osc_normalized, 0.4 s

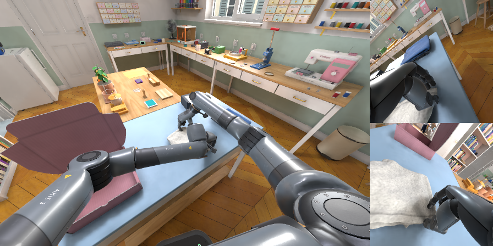R 668 -156 18, 0 1 -100, 11 99 1, 14, tips 17 25 123, 25 67 125, 6 44 75, -13 40 67. L 486 -246 17, -2 -1 -100, -57 82 0, 24, tips 17 -26 123, 25 -67 125, 6 -67 124, -14 -67 121. Base. Head -14 43. Camera 130 -20 580, 71 -18 -68, -25 -97 0

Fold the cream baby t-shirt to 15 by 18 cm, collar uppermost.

[0.000, 0.000, 0.000, 0.000, 0.000, 0.000, 0.82, -0.001, 0.031, 0.000, 0.000, -0.031, -0.002, 0.000, 0.000, 0.000, 0.000, 0.000, 0.000, 0.000, 0.000, -0.006, 0.000, 0.000, 0.000, 0.68, -0.001, -0.033, 0.000, -0.006, 0.038, -0.006, 0.000, 0.036, 0.002, 0.001, 0.039, 0.000, 0.000, 0.000, 0.000, 0.000, 0.000]
